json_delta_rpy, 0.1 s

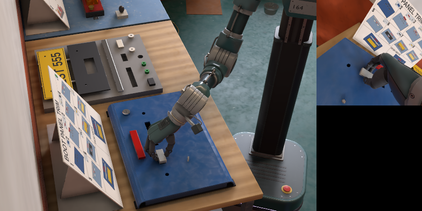R 582 -369 55, 6 1 -100, 50 -86 2, 20, tips 15 27 125, 24 62 125, 6 62 125, -10 43 56, -22 42 51. Base. Camera 1623 -112 1271, -71 -18 -68, -26 97 1

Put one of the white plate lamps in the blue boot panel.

{"arm": {"grip": 0.05}}
